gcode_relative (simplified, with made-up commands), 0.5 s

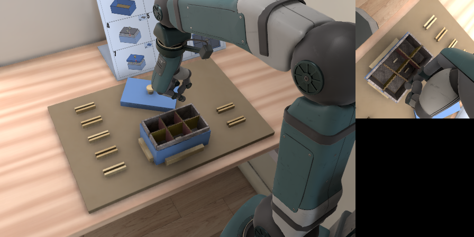R 389 -188 162, -30 -52 -80, 41 69 -60, 0, tips 20 47 98, 21 59 128, 5 40 64. Base. Camera 117 355 777, 30 -57 -76, -85 -52 6

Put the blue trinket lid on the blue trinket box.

G91 G1 X0.0 Y0.0 Z0.0 A0.0 B0.0 C0.0 S13.8
M100 (thumb) -0.9 -15.5 15.8
M100 (index) -0.4 -0.1 -0.1
